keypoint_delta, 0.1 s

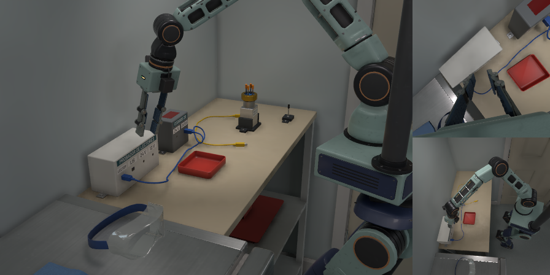R -169 488 1214, -25 97 7, 74 14 66, 36. Base. Camera 652, -1 40 92, 100 2 0

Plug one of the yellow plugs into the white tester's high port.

R530479547468484522478498502 B500500500
